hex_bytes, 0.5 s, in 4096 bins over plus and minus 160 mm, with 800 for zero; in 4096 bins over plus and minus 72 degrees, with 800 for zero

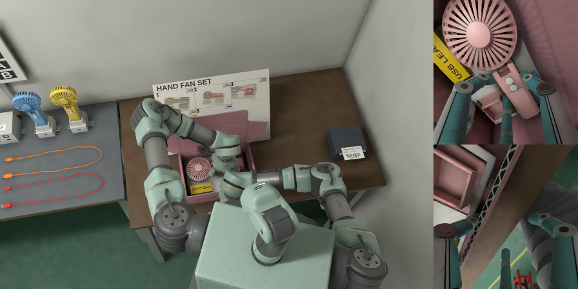R 50 1483 513, -3 100 2, 16 3 -99, 87, tips 0 -51 147, 44 26 146, -45 26 146. L 21 1457 652, -6 99 10, -17 -10 98, 47, tips 0 37 154, 24 -12 147, -26 -12 147. Base. Camera 2299, 0 89 46, 100 0 0

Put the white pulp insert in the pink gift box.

7FC8287F58008008005548007F27FF8008008008008008007FE826828800800800A7F80099885B88772A84A7B6761829800800800
